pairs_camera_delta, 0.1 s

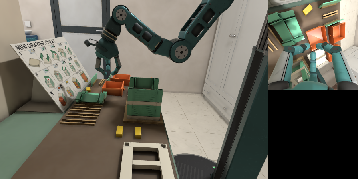R -116 -84 720, -6 69 72, 76 -44 48, 23, tips 0 -20 152, 17 10 152, -18 10 153. Base. Camera 345, 5 -93 -38

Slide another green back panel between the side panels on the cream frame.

position x=-36 y=-4 z=+54 rotation rx=-0.7 ry=+8.0 rz=+4.8 grip=-1 thumb thumb_x=+0 thumb_y=-1 thumb_z=+0 index index_x=+0 index_y=+0 index_z=+0 middle middle_x=-1 middle_y=+0 middle_z=+0 | base forward=+0 left=+0 turn_left=+0.0
